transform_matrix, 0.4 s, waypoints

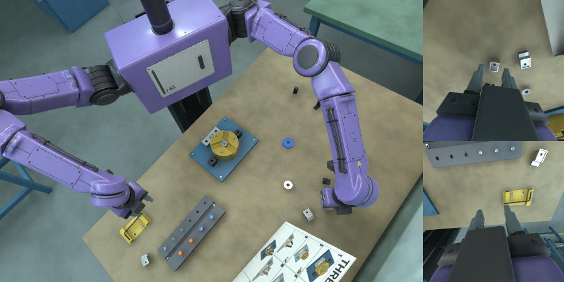R 399 -311 131, 0 0 -100, 45 -89 0, 47. L 656 229 50, -1 1 -100, -45 -90 -1, 42. Base. Camera 678 -68 898, -44 6 -90, 43 89 -15
right matrix: 0.892 0.452 -0.001 0.399 0.452 -0.892 0.002 -0.311 0.000 -0.003 -1.000 0.131; gripper: 0.047
left matrix: 0.895 -0.446 -0.009 0.656 -0.446 -0.895 0.012 0.229 -0.013 -0.007 -1.000 0.050; gripper: 0.042
base: 0.000 0.000 0.000

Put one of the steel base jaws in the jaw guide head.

right matrix: 0.892 0.452 0.000 0.399 0.452 -0.892 0.000 -0.311 0.000 0.000 -1.000 0.131
left matrix: 0.895 -0.446 0.003 0.658 -0.446 -0.895 -0.003 0.226 0.004 0.001 -1.000 0.025
